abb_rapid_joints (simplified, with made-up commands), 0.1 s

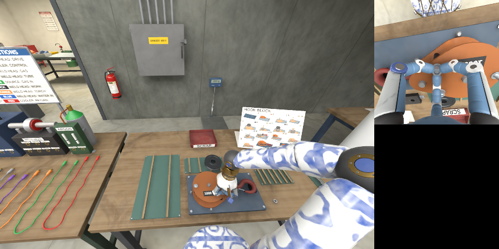R joints 69 37 75 137 -53 46 -10, 366 -29 71, 0 0 -100, 59 81 0, 12, tips 0 -14 132, 13 7 132, -12 7 132. Torso joints 578. Base. Camera 27 151 745, 80 0 -60, -1 -100 0
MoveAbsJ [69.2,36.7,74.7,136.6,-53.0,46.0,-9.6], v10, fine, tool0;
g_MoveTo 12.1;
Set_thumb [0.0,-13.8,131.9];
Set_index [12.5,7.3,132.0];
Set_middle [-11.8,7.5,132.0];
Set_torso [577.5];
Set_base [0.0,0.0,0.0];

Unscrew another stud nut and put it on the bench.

MoveAbsJ [71.6,43.0,79.6,136.7,-58.9,51.9,-34.0], v300, fine, tool0;
g_MoveTo 0.0;
Set_thumb [0.0,-8.6,128.8];
Set_index [4.4,2.1,125.9];
Set_middle [-5.7,2.4,126.9];
Set_base [0.0,0.1,0.0];
